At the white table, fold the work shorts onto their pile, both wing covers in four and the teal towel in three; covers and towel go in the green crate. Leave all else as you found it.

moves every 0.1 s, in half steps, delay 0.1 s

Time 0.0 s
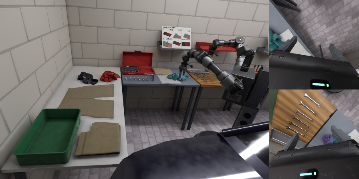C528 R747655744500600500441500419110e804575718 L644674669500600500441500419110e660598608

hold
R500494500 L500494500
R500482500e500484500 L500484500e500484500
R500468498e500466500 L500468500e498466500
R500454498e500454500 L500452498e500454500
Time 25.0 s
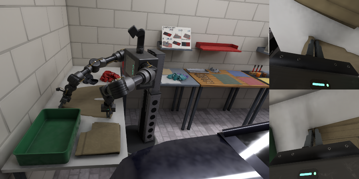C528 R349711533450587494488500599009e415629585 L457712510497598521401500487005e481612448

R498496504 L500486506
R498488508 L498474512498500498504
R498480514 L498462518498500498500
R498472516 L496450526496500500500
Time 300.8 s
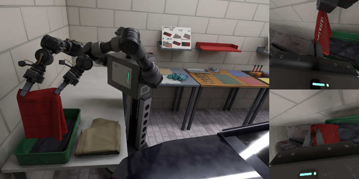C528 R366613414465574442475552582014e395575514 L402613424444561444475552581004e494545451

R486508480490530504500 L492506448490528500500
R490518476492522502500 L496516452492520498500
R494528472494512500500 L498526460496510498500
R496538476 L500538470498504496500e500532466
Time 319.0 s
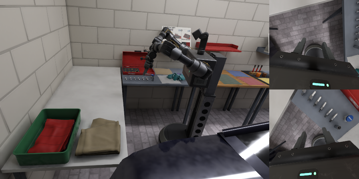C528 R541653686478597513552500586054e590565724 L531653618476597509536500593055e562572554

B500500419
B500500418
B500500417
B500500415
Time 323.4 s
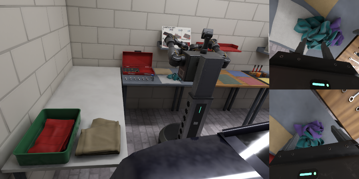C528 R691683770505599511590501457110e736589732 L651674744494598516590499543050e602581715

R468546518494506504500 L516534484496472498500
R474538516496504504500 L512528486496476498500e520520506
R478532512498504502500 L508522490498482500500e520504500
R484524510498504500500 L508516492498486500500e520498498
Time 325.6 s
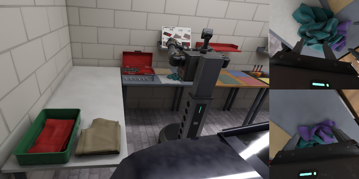C528 R682698776502600504588500452110e722603735 L656685740490599512576500565062e609591719

R502518498496500502500 L520504494508518508500
R500522498 L524506494510522510500
R500522500496500502500 L526508494510524510500
R500524500496500504500 L526510494512526512500
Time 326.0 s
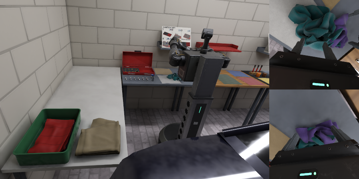C528 R682702776501600502588500452110e722606735 L661686738486597519584502554062e617588717

R502524498496500504500 L526508496512526512500
R502524498496500502500 L526508496510526510500
R500522500496500502500 L528510496510526510500
R498522498496500502500 L526510496510524510500
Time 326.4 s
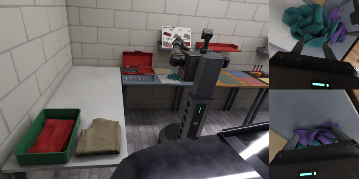C528 R682707775499600498588500452110e721610735 L666688738483594530593505537062e627589715

R500520500 L526510498510520508500
R500518500 L524508498508518506500
R500514500 L520508498506514506500e524512494
R498510498 L514506500504510504500e518512496
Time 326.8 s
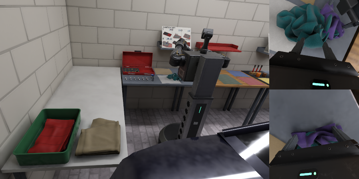C528 R682712775498600497588500452110e720614735 L672690737482591538597509523062e635590713

R498506500 L508504498502506502500e512510498
R500502500 L502500500
hold
L500500500
hold
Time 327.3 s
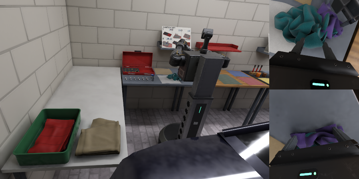C528 R682713775499600497588500452110e720615735 L673690737482590540597510520062e638592713

L500502500
L498506502
L496510506
L496514508
L496518510
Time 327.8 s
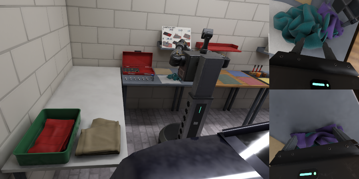C528 R682713775499600497588500452110e720615735 L673692738482590540597511520062e637593713

L496520512
L496522512
L496522512
L496520512502500500500
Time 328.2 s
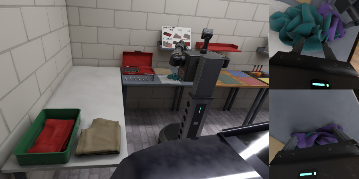C528 R682713775499600497588500452110e720615735 L672697741482590540597511520062e637596714

L494520510
L496516508
L498512508
L498508504e496514504
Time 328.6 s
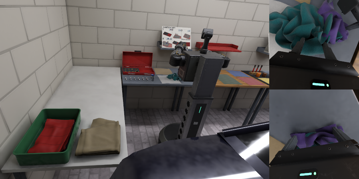C528 R682713775499600497588500452110e720615735 L671700743482590540597511520062e637600715

L498504502e496512504
hold
hold
hold
L500500498500500500497
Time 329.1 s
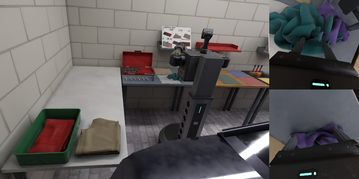C528 R682713775499600497588500452110e720615735 L671701743482590541597511520062e636601715

hold
hold
L500500500500500500497
hold
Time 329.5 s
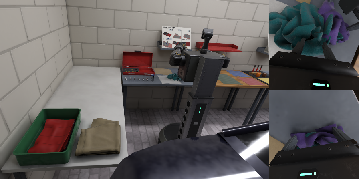C528 R682713775499600497588500452110e720615735 L671701743482590540597511520056e636601715

L500500500500500500497
hold
L500498500500500500497
hold
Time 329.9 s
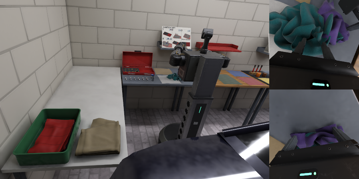C528 R682713775499600497588500452110e720615735 L671701743482590540597511520050e636602715

L500500500500500500497
hold
L500500500500500500497
hold
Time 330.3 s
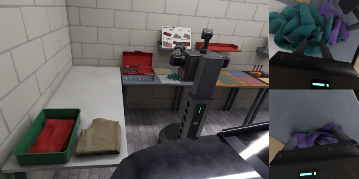C528 R682713775499600497588500452110e720615735 L671701743482590540597511520044e636602715

L500500500500500500497
hold
L500500498500500500497
hold
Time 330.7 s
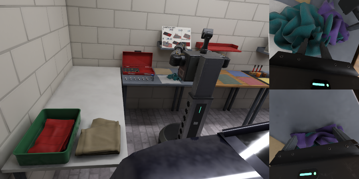C528 R682713775499600497588500452110e720615735 L671701743482590540597511520038e636602715

L500498500500500500497
hold
L500500500500500500497
hold
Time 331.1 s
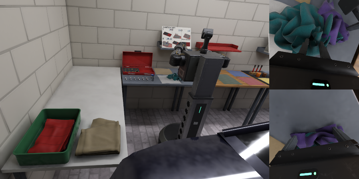C528 R682713775499600497588500452110e720615735 L671701743482590540597511520032e636601715

L500500500500500500497
hold
L500500500500500500497
hold
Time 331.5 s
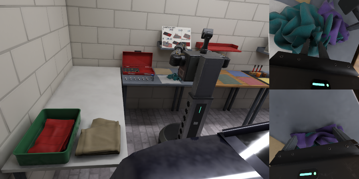C528 R682713775499600497588500452110e720615735 L671701743482590540597511520026e636602715

L500500498500500500497
hold
L500500500500500500497
hold
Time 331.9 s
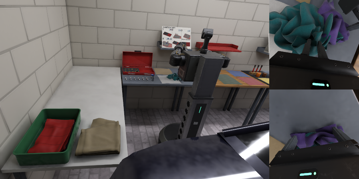C528 R682713775499600497588500452110e720615735 L671701743482590540597511520020e636602715

L500500500500500500497
hold
L500498500500500500497
hold
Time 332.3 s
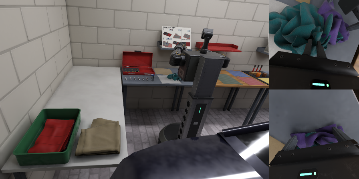C528 R682713775499600497588500452110e720615735 L671701743482590540597511520016e636602715

hold
L500500500500500500497
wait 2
L500496498500500500494
L498490498
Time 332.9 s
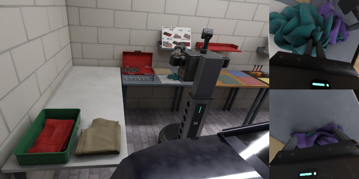C528 R682713775499600497588500452110e720615735 L671701743482590540597511520012e636601715

L498482500500500500495
L498478500
L498472500500500502497
L498468500
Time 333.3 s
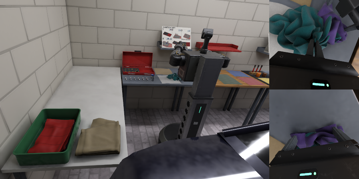C528 R682713775499600497588500452110e720615735 L670697743482590540597511520005e635599715

L498462500
L494456500
L492450502502502498500
L492446502504504496500
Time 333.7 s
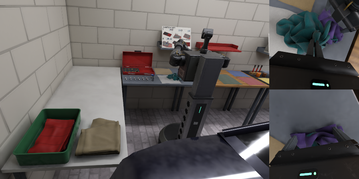C528 R682713775498600497588500452110e720615735 L670689743482590541597511520005e634593714

L490446502504506496500
L486446504504506496500
L486446506506506496500e468454492
L484448506506506496500e474444484
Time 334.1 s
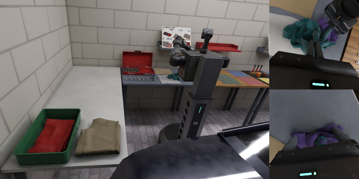C528 R682713775498600497588500452110e720615735 L667677744486589544598507516005e627584714

L482448506506506496500e474440480
L480448506506504496500e470446482
L480450506506504496500e464456486
L482448506506506494500
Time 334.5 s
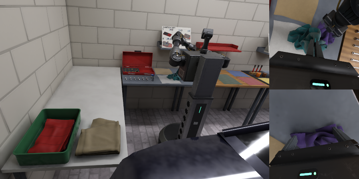C528 R682713775498600497588500452110e720615735 L663666745490587549599504513005e622573710

L482448506506506496500
L482448504506506496500
L484448502506504498500
L484446502506504498500
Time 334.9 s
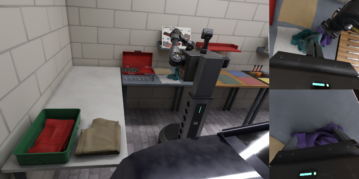C528 R682713775499600497588500452110e720615735 L660655746495585553600500509005e613565707

L484446504506504500500
L484446504508504500500
L486446502508502500500
L484444502508502500500e478464472
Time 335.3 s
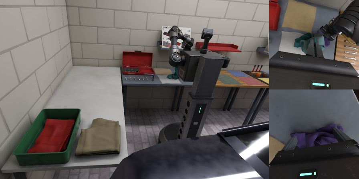C528 R682713775499600497588500452110e720615735 L656644747496582558600500506005e607558703

L484446502508504500500
L484446502508504500500
L486450502508502500500
L486452502508502500500
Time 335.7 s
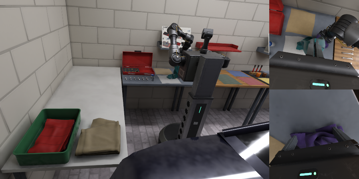C528 R682713775499600497588500452110e720615735 L653632747498578562600500504005e602551697

L490460500506502500500
L492464500504502500500
L492470500504502500500
L492476500504502500500
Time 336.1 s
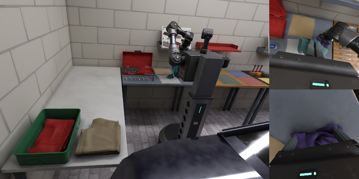C528 R682713775499600497588500452110e720615735 L651624748498576565600500503005e598547693

L494482500
L498486500502502500500
L500492500
hold
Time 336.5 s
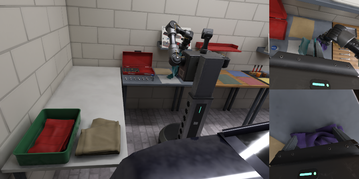C528 R682713775499600497588500452110e720615735 L650620748499574567600500502005e596546691

hold
hold
hold
hold
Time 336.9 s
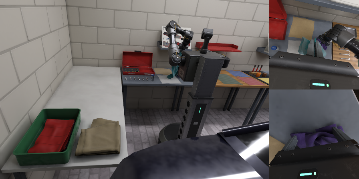C528 R682713775499600497588500452110e720615735 L650620748499574567600500502005e596545691

hold
hold
hold
hold
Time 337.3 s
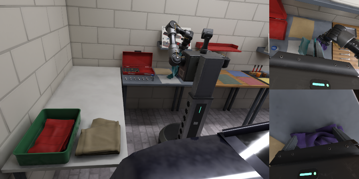C528 R682713775499600497588500452110e720615735 L650620748499574567600500502005e596545691

hold
hold
hold
hold
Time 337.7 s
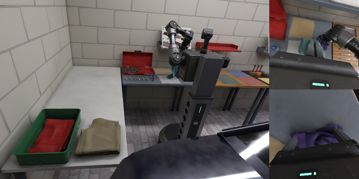C528 R682713775499600497588500452110e720615735 L650620748499574567600500502005e596545691

hold
hold
hold
hold
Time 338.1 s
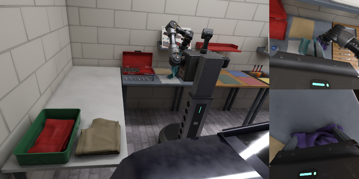C528 R682713775499600497588500452110e720615735 L650620748499574567600500502005e596545691

hold
hold
hold
hold
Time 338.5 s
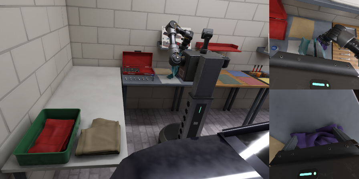C528 R682713775499600497588500452110e720615735 L650620748499574567600500502005e596545691

hold
hold
hold
hold
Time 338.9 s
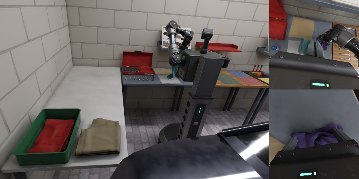C528 R682713775499600497588500452110e720615735 L650620748499574567600500502005e596545691

hold
hold
hold
hold
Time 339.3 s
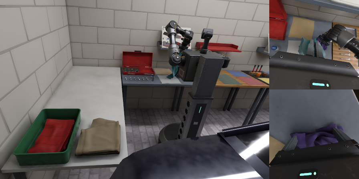C528 R682713775499600497588500452110e720615735 L650620748499574567600500502005e596545691

R500494500500500500460 L498492500
R500486500500502500460 L496484500502500500500e498488486
R500474498498502500460 L496472500504500500500e500476472
R502466498498504502460 L494464500506502500500e500470462
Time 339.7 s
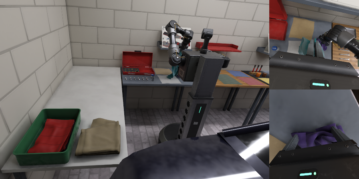C528 R682711776499600497587500451099e720614735 L649618748499574567600500502005e595544690

R502458498498504502460 L494454500506502500500e492472464
R504452498498504502473 L492448500506502500500e486478468
R506444496498506502500 L488438502508502500500
R508438494496508502500e518450496 L486430502510502500500
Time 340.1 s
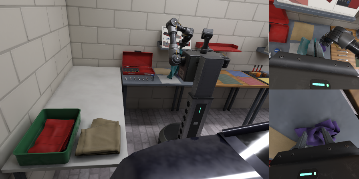C528 R683702775497600496586500449050e723608735 L648608748499571571600500501005e594539682

R508436494496508502500e516454496 L488424500510502500500
R510438492496508502500e518462496 L488422500512502500500
R512444490494512508500e536468496 L488426500510504500500
R512454490490518516500 L488432500508502500500
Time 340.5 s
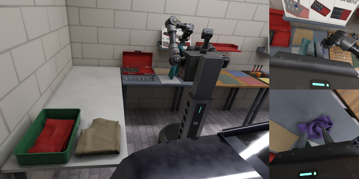C528 R685688774495600493582501443050e727599735 L645593748500565576600500499005e590534675

R512460490488524520500 L490436500508502500500
R512464488490524522500 L492442500508502500500
R514464484490526524500 L490442500
R514462482488526524500 L490444498506502500500
